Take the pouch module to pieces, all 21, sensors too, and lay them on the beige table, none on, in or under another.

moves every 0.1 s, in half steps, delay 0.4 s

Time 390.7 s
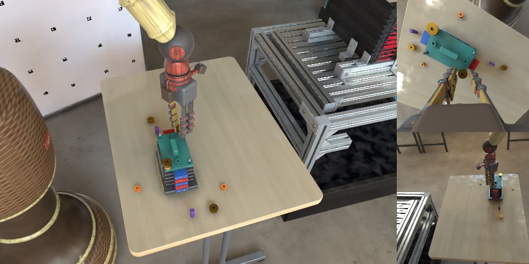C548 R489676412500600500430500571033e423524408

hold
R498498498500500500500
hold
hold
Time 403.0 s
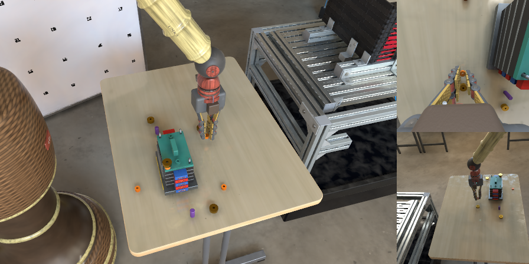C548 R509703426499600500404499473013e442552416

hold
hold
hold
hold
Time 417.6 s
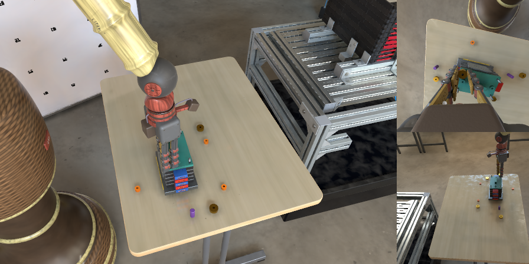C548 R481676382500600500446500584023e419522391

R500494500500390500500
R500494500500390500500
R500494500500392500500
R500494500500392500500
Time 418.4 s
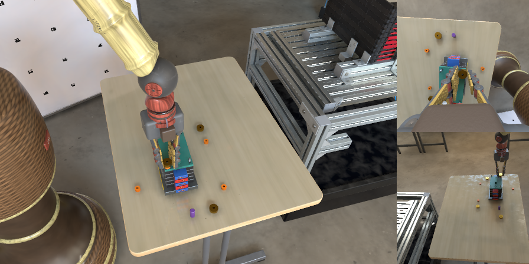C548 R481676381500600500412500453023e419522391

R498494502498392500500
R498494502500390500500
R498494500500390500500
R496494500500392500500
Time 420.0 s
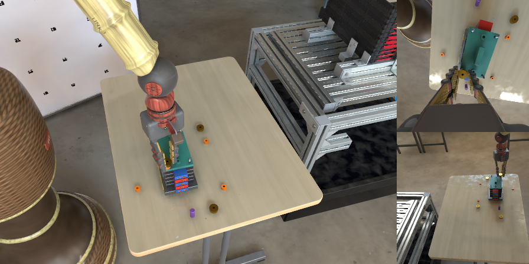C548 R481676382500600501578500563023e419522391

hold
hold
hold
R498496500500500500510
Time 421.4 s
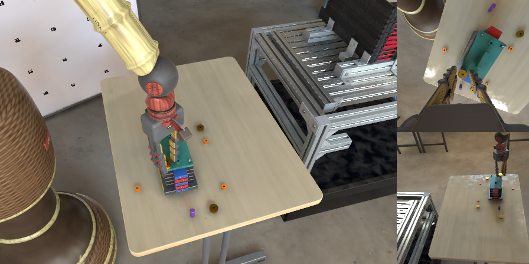C548 R481676382500600500574500568033e419522391

R498496500500608498500
R498496500500610498500
R498496500500610500500
R498498500502608500500
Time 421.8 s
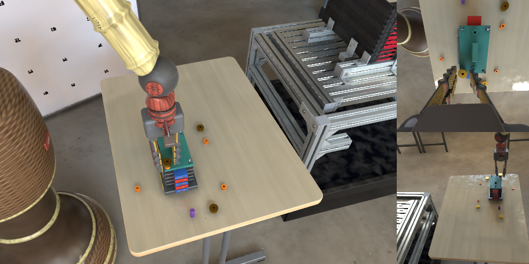C548 R481676381500600500600500509033e419522391

R498498502502608500500
R498498500500610500500
R498496500500610500500
R498496500500608500500
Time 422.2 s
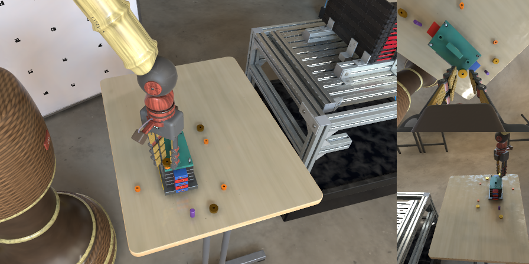C548 R481676381500600500574500433033e419521391

R498496500502608500500
R498498500502608500500
R498498500500608500500
R498498500500610500500
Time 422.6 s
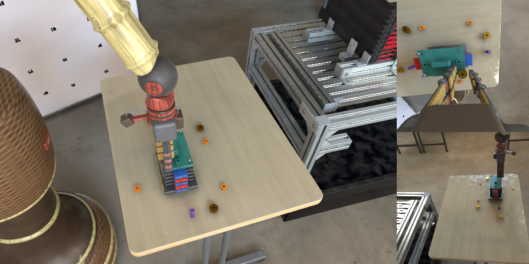C548 R481676381500600500501500400033e419521391

R498496502500610500500
R496496500500608500500
R498496500500608500500
R498498500502610500500
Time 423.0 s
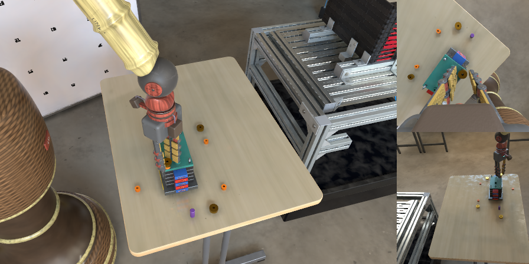C548 R481676381500600500428500430033e419522391

R498498500500610498500
R498498500500608498500
R498496502500608500500
R498496502500598500500
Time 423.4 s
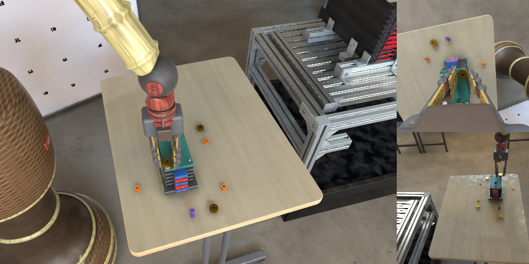C548 R481676381500600500400500505033e419522391

R498498500500558500500
R498498500500520500500
R498496500
hold
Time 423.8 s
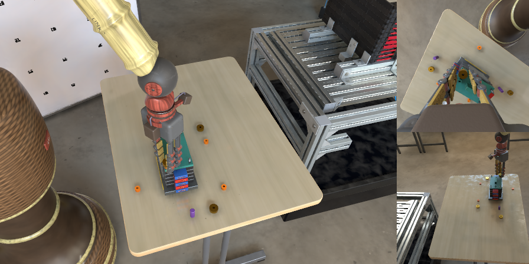C548 R481676381500600500435500576033e419522391

R496496500500498498486
hold
R498496500500500500500
hold
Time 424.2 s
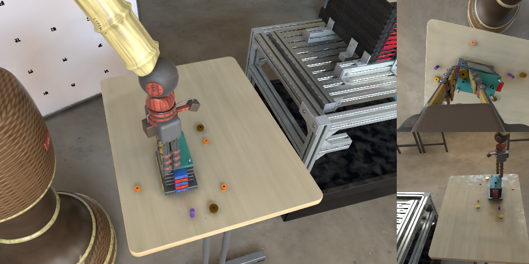C548 R481676381500600500449500586033e419522391

hold
hold
hold
hold
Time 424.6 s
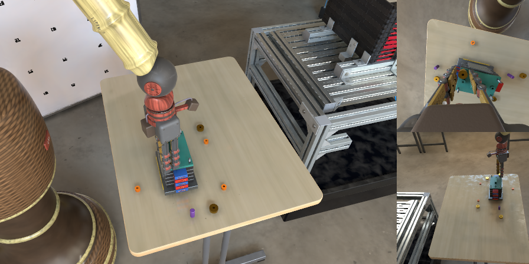C548 R481676381500600500449500586029e419522391

R500498498500490500494
R500498498500450500500
R500496498500410500500
R500496500500394498500
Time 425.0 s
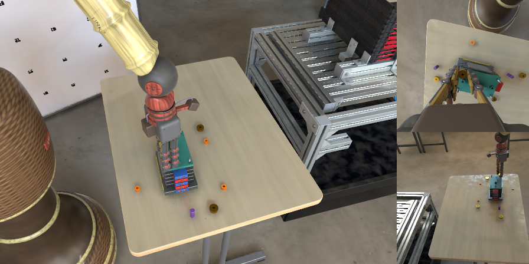C548 R481676382500600500449500586023e419522391

R500496500500390498500
R500496500500390500500
R500496500498390500500
R500496500500390498500
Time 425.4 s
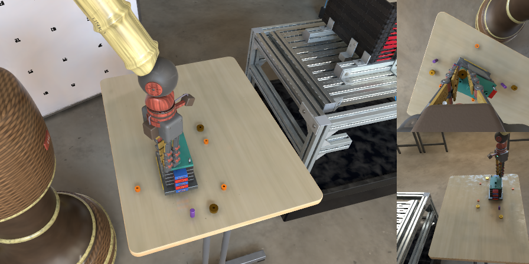C548 R481676382500600500416500555023e419522391

R500496500500390500500
R500496500500390500500
R498496500500392498500
R498496500500392498500
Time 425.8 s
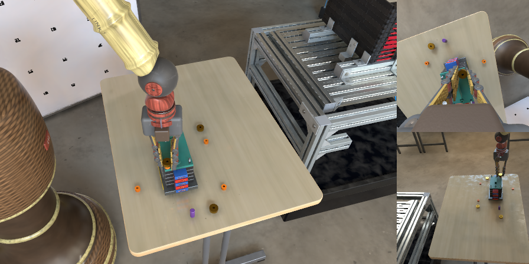C548 R481676381500600500401500487023e419522391

R498494500500390500500
R498494502498390500500
R498494502498392500500
R498494500500392500500
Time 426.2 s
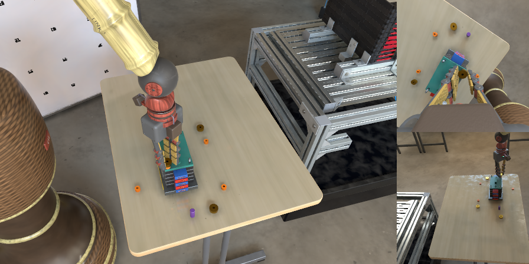C548 R481676381500600500451500413023e419522391

R498494500500390500500
R498494500500390500500
R496494500498390500500
R496494500498392498500
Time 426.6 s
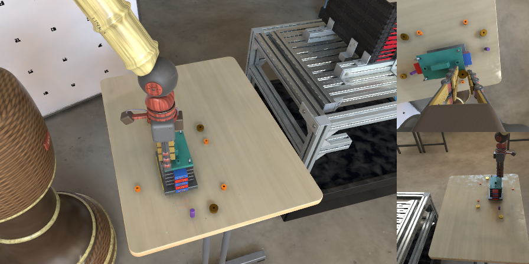C548 R481676381500600500530500405023e419522391

R496494500500392498500
R496494500500390500500
R496494500498390500500
R496494500498392500500
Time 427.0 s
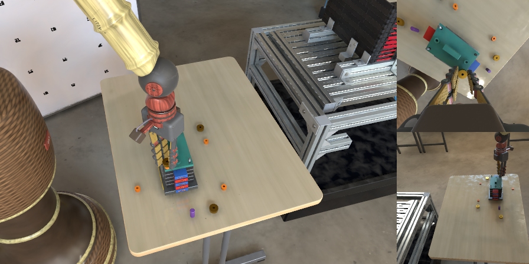C548 R481676381500600500591500458023e419521391

R496494500498402500500
R496494498500440500500
hold
hold
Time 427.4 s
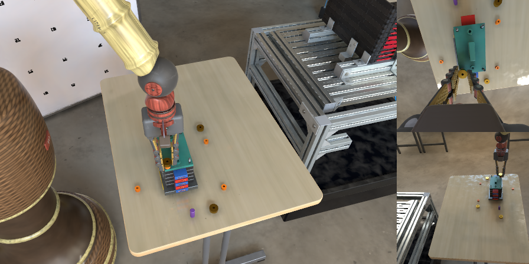C548 R481676382500600500593500537023e419521391

R498496500500500500500
hold
hold
hold
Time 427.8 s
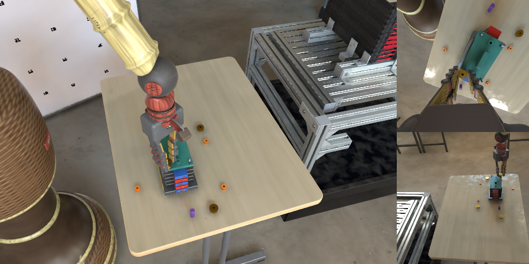C548 R481676382500600501573500568023e419521391

hold
R498496500500500500510
hold
hold
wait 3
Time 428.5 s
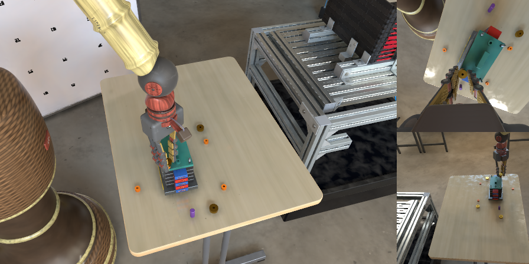C548 R481676382500600501573500568023e419522391

R498496500500520500500
R498496500500562500500
R496496498500592500500
R496496500500604500500
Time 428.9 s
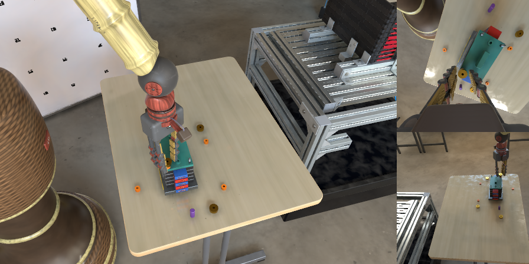C548 R481676382500600501573500568033e419522391

R498496500500608500500
R498496500500610500500
R498498500500610500500
R498498500500608500500
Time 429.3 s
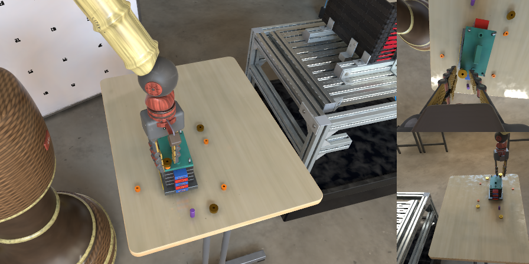C548 R481676381500600500597500525033e419521391

R498496500500608500500
R498496500500610500500
R498496502500610500500
R498498502502608500500
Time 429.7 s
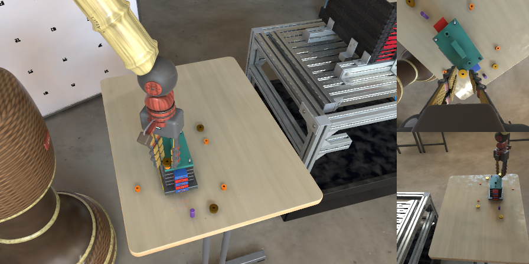C548 R481676381500600500584500446033e419521391

R498498500502608500500
R498498498500610500500
R498496500500608500500
R498496502500608500500
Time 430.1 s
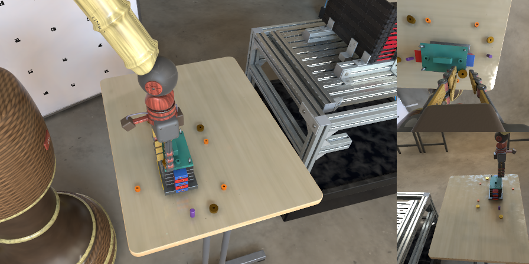C548 R481676381500600500528500404033e419521391

R498496500500610500500
R498498500500610500500
R498498500500608498500
R498498500500608498500
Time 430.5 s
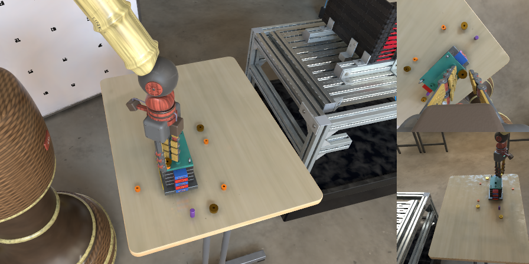C548 R481676381500600500440500420033e419521391

R496496500502608500500
R498496500502608500500
R498496500500610500500
R498498502500610500500
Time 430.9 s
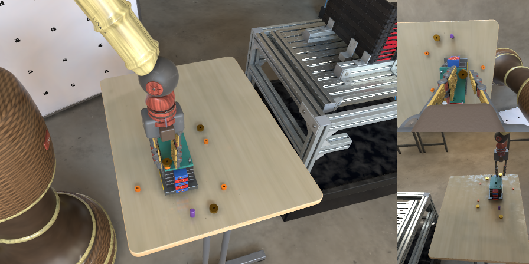C548 R481676381500600500401500489033e419522391

R498498502500592500500
R498498500500550500500
R498496500
hold
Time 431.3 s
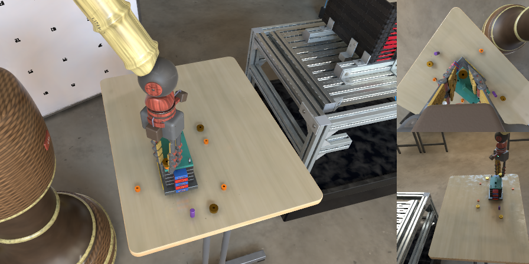C548 R481676381500600500424500565033e419522391

hold
R498496500500500498486
hold
hold
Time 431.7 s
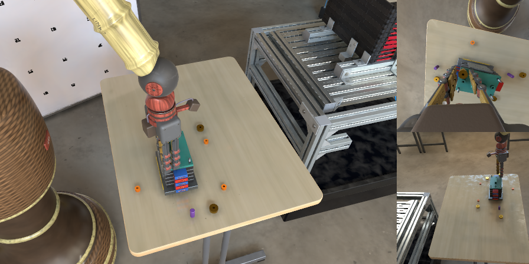C548 R481676381500600500449500586033e419522391

hold
hold
hold
hold
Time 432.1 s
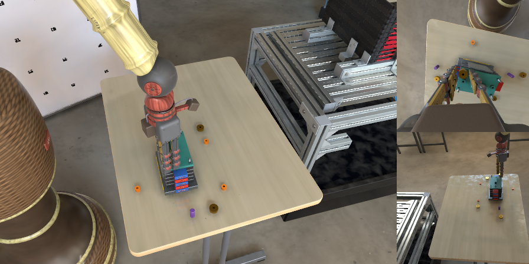C548 R481676381500600500449500586031e419521391

R498498500500498500493
R498498500500482500504
R498496500500442500500
R498496500498406500500
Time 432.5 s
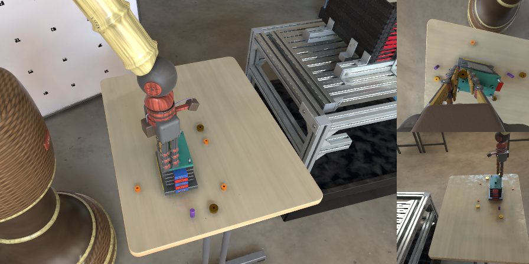C548 R481676382500600500449500586023e419521391

R498496500498392500500
R498496500500392500500
R498496500500392500500
R498496500500390500500
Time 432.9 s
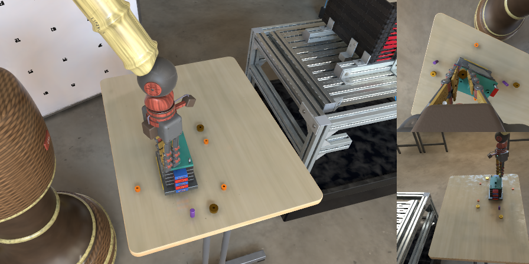C548 R481676381500600500420500560023e419521391

R498496500498390500500
R498496500498392500500
R498496500500392500500
R498496500500390500500
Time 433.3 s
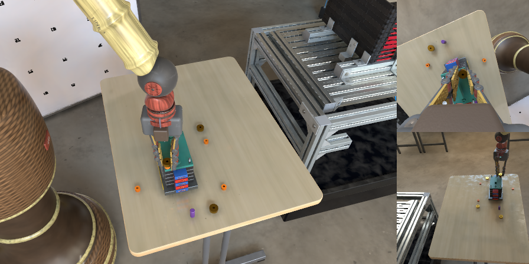C548 R481676381500600500402500482023e419521391

R498496500500390500500
R498494500498392500500
R498494500498392500500
R498494500498390500500
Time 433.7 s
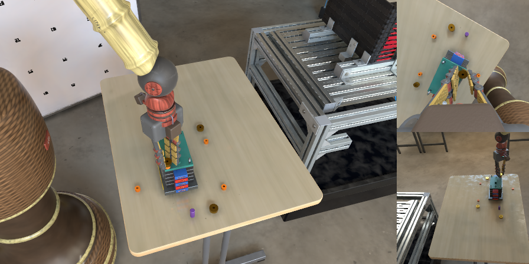C548 R481676382500600500446500416023e419521391

R498494500500390500500
R498494500498392500500
R498494500498392500500
R498494500500390500500
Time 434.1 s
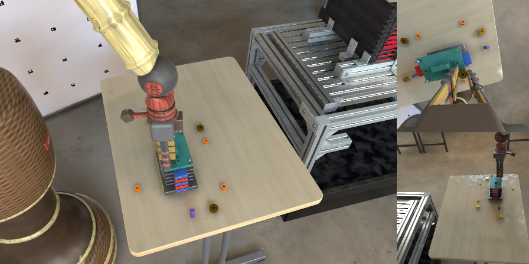C548 R481676382500600500525500403023e419521391

R498494498500390500500
R498494498500392498500
R498494500498392498500
R498494500498390498500
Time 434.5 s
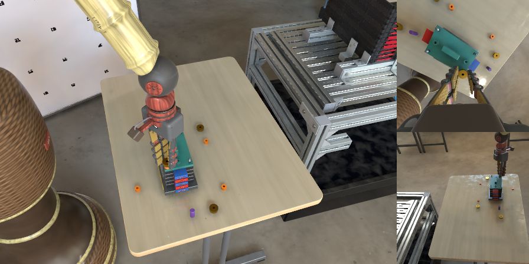C548 R481676382500600500588500452023e419521391

R498494500498390500500
R498494500500408500500
R498496500500450500500
hold
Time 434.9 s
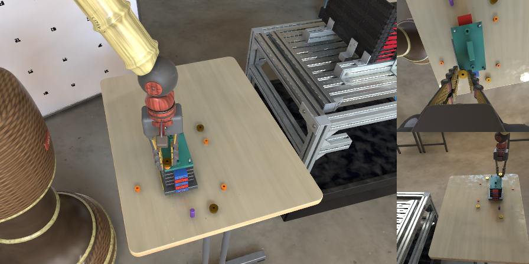C548 R481676382500600500595500531023e419521391

hold
R498482500
R496466496500502500500
R478454486500512500500
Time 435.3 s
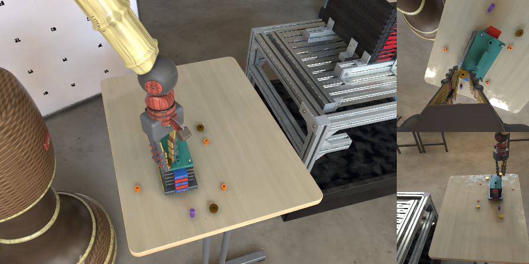C548 R481675382500600500573500568023e419521391

R455456475500524500500
R431472459500534500500
R420496446500538500500
R426530452500542502500
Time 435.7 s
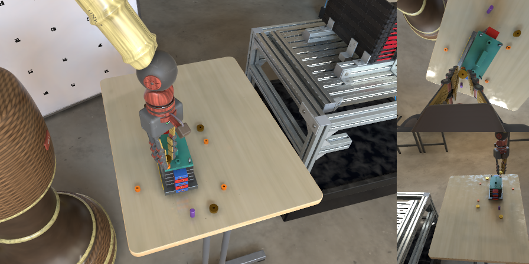C548 R479670380500600500576500565023e415517391

R444560464500544502500
R470588479498544502500
R487600493498544500500
R496600500498542498500
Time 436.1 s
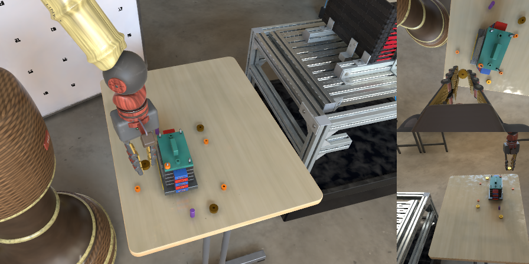C548 R464669370501600501591499541023e407513386

R498594502500538498500
R498578502500532498500
R496562502500526498500
R498540502500516498500
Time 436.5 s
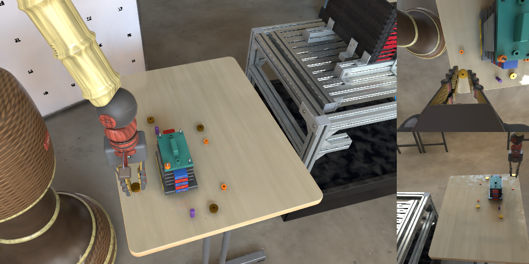C548 R460690368499600500600501510023e417526381

R498524502
R500508502
hold
hold
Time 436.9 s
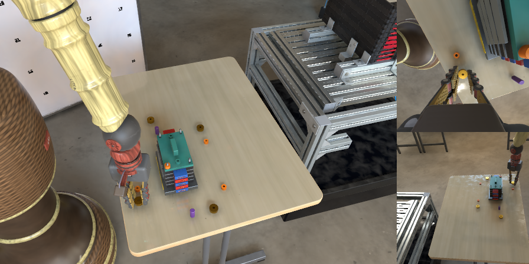C548 R460704368500600501600500491023e423535379

R498496500
hold
hold
R498496502
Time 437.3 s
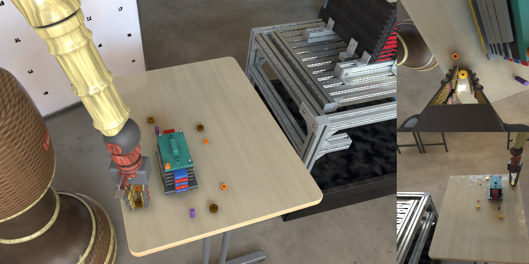C548 R460705368500600500599500490023e425538378

R498498502500500500513
hold
hold
hold
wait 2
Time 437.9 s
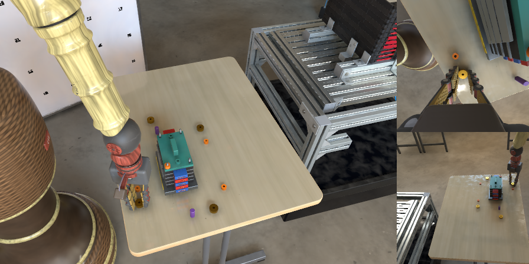C548 R460705368500600500599500490023e425538378

R498488500
R498472500
R498450502498502500500
R498426502500512500500
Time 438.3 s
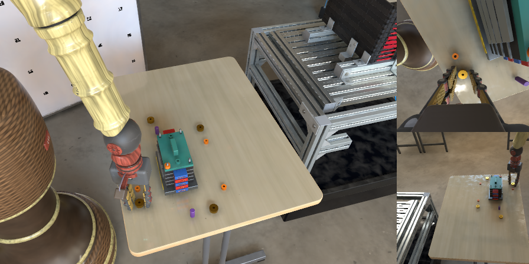C548 R460706368500600500600500490037e425538378

R498408502500522500500
R498400500500530500500
R500402504500538500500
R509408509500542502500
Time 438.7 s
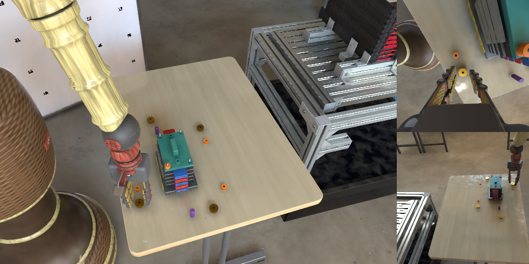C548 R460698368500600500599500488036e420530380

R526424519502544502500
R550452535502546502500
R565478545500546502500
R567494547500544502500
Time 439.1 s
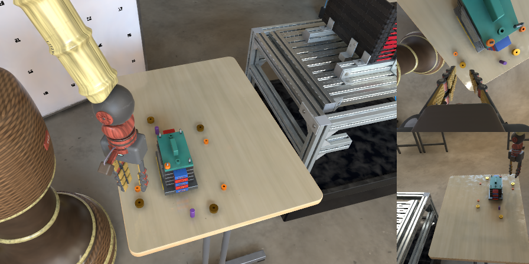C548 R460678368501600500594499465036e409516384

R559500542502540500500
R544500531502536498500
R526498521500526498500
R509496511500514498500
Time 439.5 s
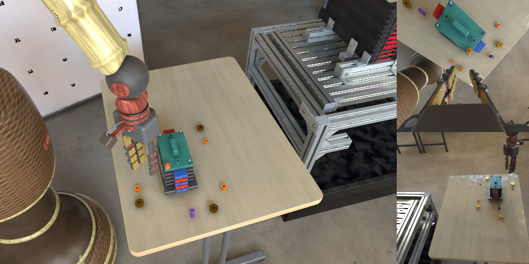C548 R472669376500600499576500436036e412516389

hold
hold
hold
R500518500502498500493
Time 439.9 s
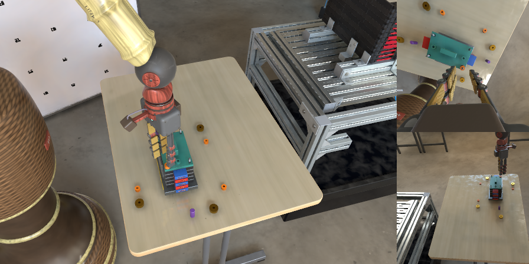C548 R481670382499600499560500420036e416518392

R498536500
R498540500500500500500
R498530500
R496514500
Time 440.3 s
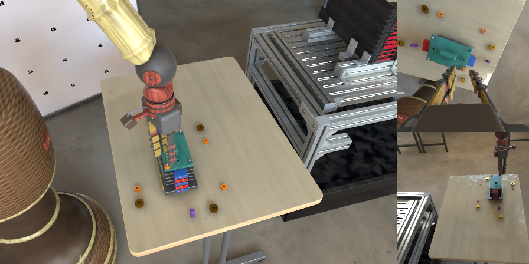C548 R481670382500600500559500419036e417519391

R496502500
hold
hold
hold
